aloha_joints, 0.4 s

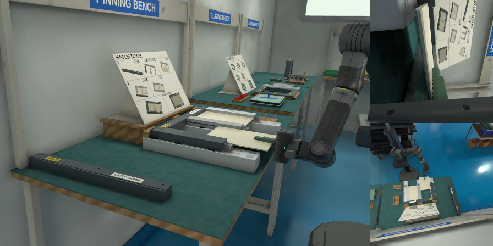R joints -65 77 72 77 -82 59, 503 414 844, 99 -16 0, 0 0 100, 4. Torso joints 483. Base. Camera 286 1485 1202, 42 -87 -28, -90 -44 4
[-1.140, 1.338, 1.249, 1.341, -1.430, 1.034, 0.03, 0.483, 0.000, 0.000, 0.000]

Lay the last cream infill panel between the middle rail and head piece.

[-1.035, 1.364, 1.145, 1.263, -1.356, 0.973, 0.00, 0.483, 0.000, 0.000, 0.000]
